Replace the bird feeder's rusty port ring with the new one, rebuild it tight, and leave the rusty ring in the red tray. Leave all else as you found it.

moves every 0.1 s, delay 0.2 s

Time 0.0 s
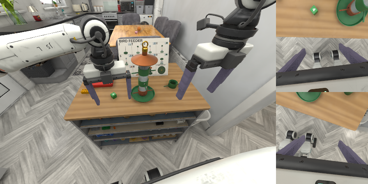C545 R552563310500600500597500526128e614492268 L471581317500600500597500526128e408523277 E485545

hold
R500497500 L500497500
R500490500e500491500 L500490500e500491500
R500482500e500482500 L500482500e500482500
R500477500e500477500 L500477500e500477500
R500476500e500477499 L500476500e500477500
R500477500e500478500 L500476500e500478500
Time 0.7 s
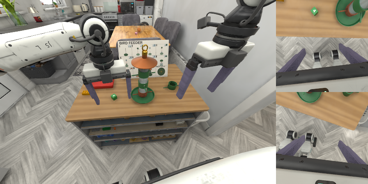C545 R552562310500600500597500526128e614492268 L471581317500600500597500526128e408523277 E485545

R500482500e500479501 L500481500e500480500
R500490500e500486501 L500490500e500487500
hold
L500501500
hold
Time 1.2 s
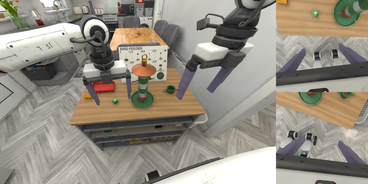C545 R552563310500600500597500526128e614492268 L471581317500600500597500526128e408523277 E485545

hold
hold
B500500496
B500500486
B500500472
R501500499 B500500458
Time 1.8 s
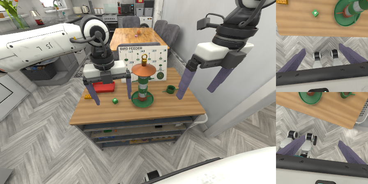C545 R552563310500600500597500526128e615492267 L471581317500600500597500526128e409523278 E485545

L501500500 B500500447
R501500500 B500500438
R501500500 L501500500 B500500432
B500500428
B500500427
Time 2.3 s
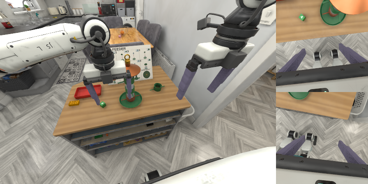C545 R552563310500600500597500526128e616492264 L471581317500600500597500526128e410523280 E485545

B500500429
B500500434
B500500442
B500500452
B500500464
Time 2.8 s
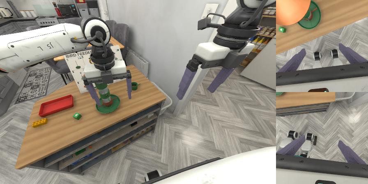C545 R552563309500600500597500526128e616492265 L471581317500600500597500526128e410523279 E485545

R499500500 B500500477
L499500500
R499500501
L499500500
hold
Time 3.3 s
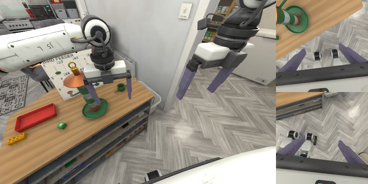C545 R552563309500600500597500526128e614492268 L471581317500600500597500526128e408523277 E485545

hold
L500500500 E502500
E519498
E549495
E580492
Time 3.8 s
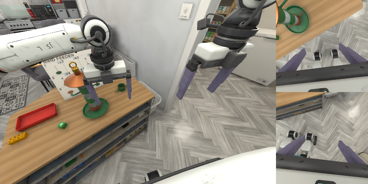C545 R554563309500600500597500524128e615492265 L473581317500600500597500524128e409523279 E486545

E598491
E596491
E572493
hold
hold
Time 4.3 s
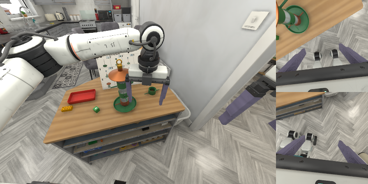C543 R583564276500600500598500479128e620493210 L514582319500600500598500479128e440524312 E512542

hold
hold
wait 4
R497501500500501502500
R493503501501503506500
R488504501501506510500e504507495
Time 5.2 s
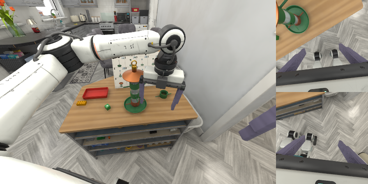C542 R586564271500600500596500473128e618493203 L520582318500600500596500473128e445525315 E516542

R484504502501509515500e504508493
R479503505501511519500e507513491
R475501508502514523500e509518490
R471498511501517527500e510520489
R469492516501519530500e511524489
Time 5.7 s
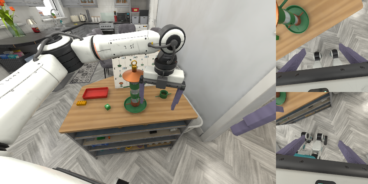C542 R577566272474596504587526459128e622500198 L520582318500600500596500473128e445524315 E516542

R471486522501522534500e511529489
R475480527499525538500e511533488
R482474533497527541500e511537489
R491471540495529543500e510540491
R504471545491530546500e509545493
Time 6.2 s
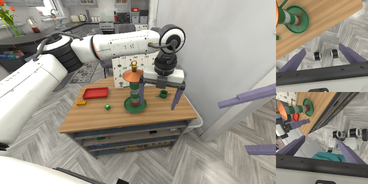C542 R562559284427563526533566432128e628516192 L519582318500600500596500473128e445524315 E516542

R517476548487531548500e506546497
R528488551483531550500
R536504552479530551500e502550502
R538526551473528552500e499551506
R531549548468525551500e496551511
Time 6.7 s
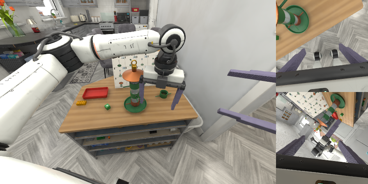C542 R570547309425503566438531428128e631540191 L519582318500600500596500473128e445524315 E516542

R518571542463521550500e492551516
R502583534461516549500e490547520
R490580527462512545500e489540522
R484567522465508541500
R483551520469507538500
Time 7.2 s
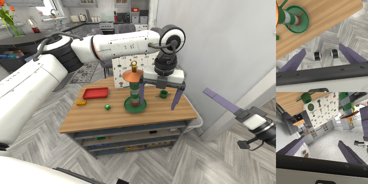C542 R579581332459502591438426473128e627567201 L519582318500600500596500473128e445525315 E516542

R483537520472506536500e491519525
R481528518474505534500e492513526
R476522516476503532500e493509527
R472518514477501531500e492508527
R467514511477500529500e492506527
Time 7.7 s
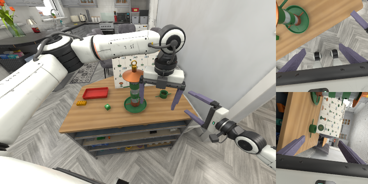C542 R569605342459524588502404527128e622576215 L519582318500600500596500473128e445525315 E516542

R464509508477499528500e492503527
R463505505478498526500e493500526
R462500503480497524500e493498525
R463496502482496521500e493497524
R465493500483495519500e493496523
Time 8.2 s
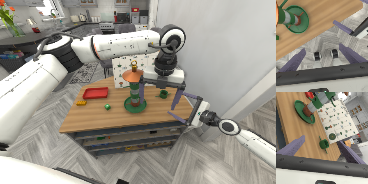C542 R549610347442533574546437563128e617577230 L520582318500600500596500473128e445524315 E516542

R467491499484495518500e493496521
R470490499485496516500e493496519
R474490498487496513500e494496516
R478489498489496511500e495495514
R481489498491497510500e495496512
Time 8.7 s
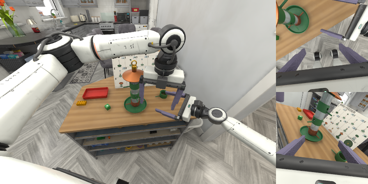C542 R531605347425530559555478581128e614575241 L520582318500600500596500473128e445524315 E516542

R485491498493497508500e496496510
R488493498495498506500
R492495499496498504500
R496497500
hold
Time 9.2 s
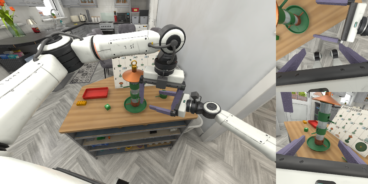C542 R522601346418526551552498585128e612574246 L520582318500600500596500473128e445525315 E516542

R499500499500500500500
hold
hold
R497508502500500500490 L498492503500496500495
R493518505500500500469 L496482506500491500483
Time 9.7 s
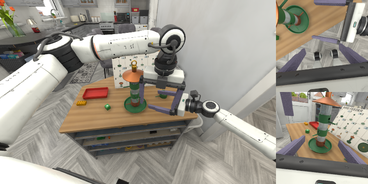C542 R522600346417526550551500586128e611574246 L520582318500600500596500473128e445525315 E516542

R487528508 L494470511500486500500
R483534511500500500460e477519510 L492461514500482500475
R478531514500500500481e473516514 L491455515500481500500e497467491
R474523516500501500496e472512516 L490453516500481500487e498463488
R476512515500501500500 L488455520500480500500e498465487
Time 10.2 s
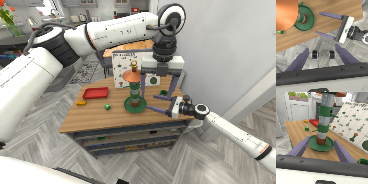C542 R515613350417526549551500586083e601582251 L516568323500600500600500496097e443514313 E516542

R482506511 L485460525500480500489e499470487
R491501507 L482468532500481500500e499476488
L478477538500481500492e501486493
L475488542501480501500
R500500500 L474497544501480501494
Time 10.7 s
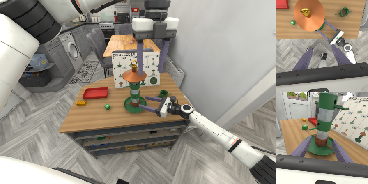C542 R506618356417526550551500586080e593584256 L508546337500600499594500533065e443500307 E516542

L475500543501481500500
L477500540501482500497
L482501531501485501500
L488501521501489501500
L494501511501494501500
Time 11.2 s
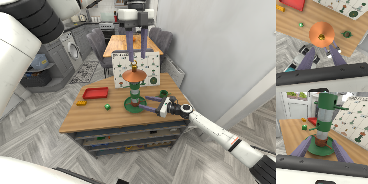C542 R506618356417526550552500586080e593584256 L495544359500600499577500564056e447503308 E516542

hold
L500500501
hold
hold
R494500504 L501506500500511500497
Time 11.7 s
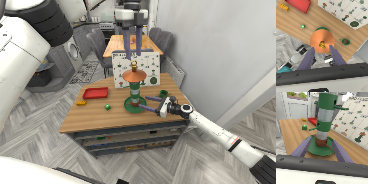C542 R506618356417526550551500586080e593584256 L492544363500600500571500570056e449503308 E516542

R488500507500500500496 L501512500500524500500
R482500511 L500516501500538500500
R479501513500500500493 L499518500500548499500
R478501513 L500520500500553500500
R479501513 L500519501500552500493
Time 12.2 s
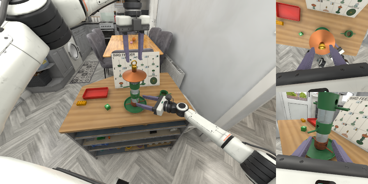C542 R499618360417526549551500586073e586584260 L493551363500600500597500524053e445506310 E516542

R482500512 L500517500499542500500
R486500509500501500471 L500513500500530500469
R492500505 L500508500500516500500
hold
L501502499499501500500
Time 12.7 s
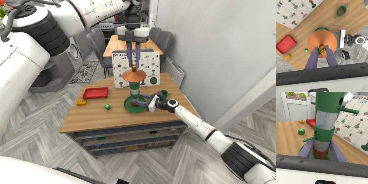C542 R490618365417525550551500586055e577584265 L492558364500600501591500458026e442511312 E516542

hold
hold
L501502499500478500500
L501502499500456500500e500496499
L501502499499446500500
L501502499499445499500
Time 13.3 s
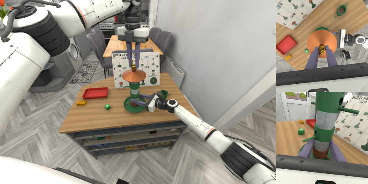C542 R490618365417525549551500586054e577584265 L492558364500600501597501476026e441510312 E516542

L501502499499445499500
L501502499499445499500
L501502499500445499500
L501502499500446499500e500494499
L501502499500446499500
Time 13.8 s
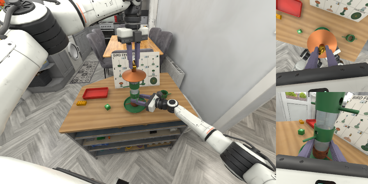C542 R490618365417525550551500586054e577584265 L492558364499600500572500570026e442509311 E516542

L501502499500446500500
L501502499500446500500
L501502499500445499500
L501502499500445499500
L501502499500446500500
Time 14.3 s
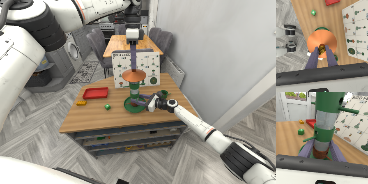C542 R490618365417525550552500586054e577584265 L492558364500600500481500598026e442506310 E516542

L501502499499446500500
L501502499499446500500
L501502499500446500500e501494497
L501502499500446500500
L501502499499446499500
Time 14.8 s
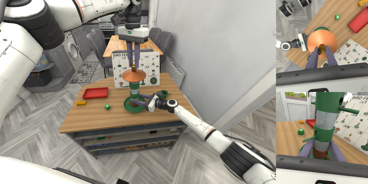C542 R490618365417525550552500586054e577584265 L492558364500600500407500536026e442504309 E516542

L501502499499446499500
L501502499500445500500
L501502499500445500500
L501502499500446500500
L501502499499446500500
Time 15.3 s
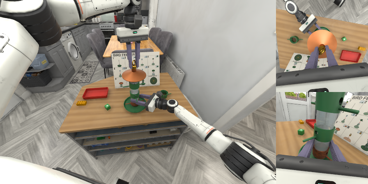C542 R490618365417525550552500586054e577584265 L492558364500600501419500441026e443502308 E516542

L501502499500446499500e501493497
L501502499500446499515
L501502499499446500500
L501502499499449500500
L501500501500468500500
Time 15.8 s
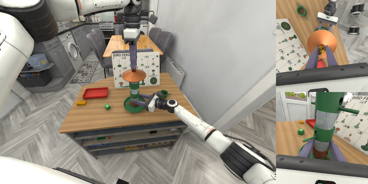C542 R490618365417525550552500586054e577584265 L492558364500600500506500400028e444500307 E516542

L500499501500489500500
L500500500500498500500
hold
hold
hold
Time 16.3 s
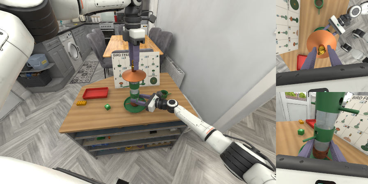C542 R490618365417525550552500586054e577584265 L493559363500600500543500410041e445499306 E516542

hold
L499500500500522500500
L499500500500544500500
L500501501500552500500
L501501501500553500500
L500500500500553500500
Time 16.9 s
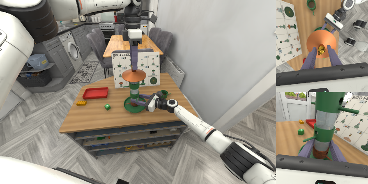C542 R490618365417525550552500586054e577584265 L493558363500600500503500400041e444501307 E516542

L500500500500553500500
L500500500500553500500
L500501500500552500500e498501500
L500500500500552500500
L500500500500553500500
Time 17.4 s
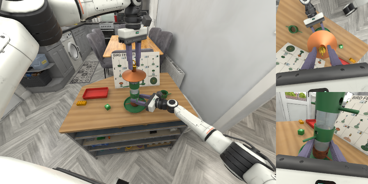C542 R490618365417525550552500586054e577584265 L493558364500600500417500444041e443503308 E516542

L500500501500553500500
L500500501500552500500
L500501500500552500500
L499501500500553500500
L500500500500553500500
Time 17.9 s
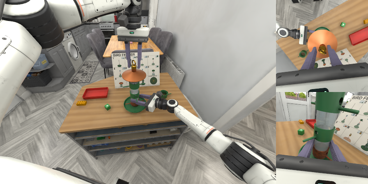C542 R490618365417525550552500586054e577584265 L493558364500600500408500539041e442505310 E516542

L500500500500553500500
L500500500500552500500
L500500500499552500500
L500500501499553500500e501501499
L500501501500553500500
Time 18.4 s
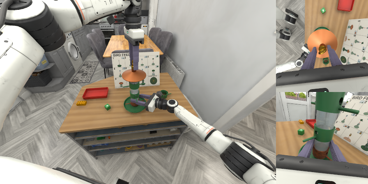C542 R490618365417525550552500586054e577584265 L493558363500600500482500598041e442507311 E516542

L500500500500552500500
L500500500500552500500
L500500500500553500500
L499501500500553500500
L499501500500553500500
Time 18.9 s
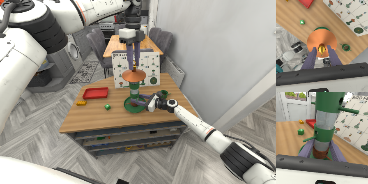C542 R490618365417525550552500586054e577584265 L493558364500600500573500568041e442509311 E516542

L500500500500552500474
L501500500500552500500
L500500500500550500500
L500500500500534500500
L501500500500512500500
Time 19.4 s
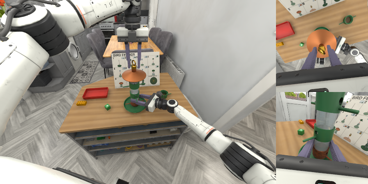C542 R490618365417525550552500586054e577584265 L492559364500600500597500476027e441511312 E516542

L501500500500483500500
L501500500500458500500e502495499
L501500500500447500500
L501500500500446500500
L501500500500446500500
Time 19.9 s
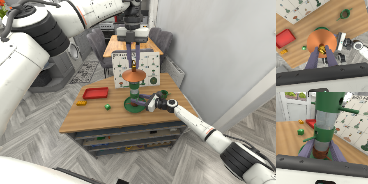C542 R490618365417525550552500586054e577584265 L493559364500600500600500496026e441509311 E516542

L501500500500446500500
L500500500500446500500
L500500500500446500500
L500500500499446500500
L500500500499446500500e502494497
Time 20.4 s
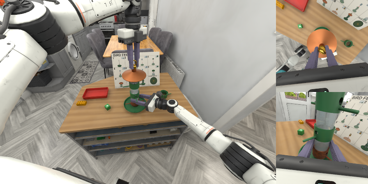C542 R490618365417525550552500586054e577584265 L493558364500600500556500583026e442508311 E516542

L500500499500446500500
L500500499500446500500
L500500499499446500500
L500500499499445500500
L500500499500446500500
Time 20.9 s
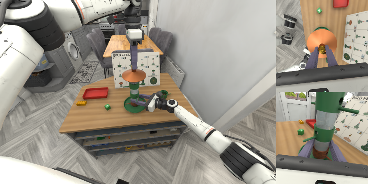C542 R490618365417525550552500586054e576584265 L493559364500600500458500591026e442506310 E516542

L500500498500446500500
L501500499499446500500
L501500499499446500500
L501500498500446500500
L501500498500446499500e501492497
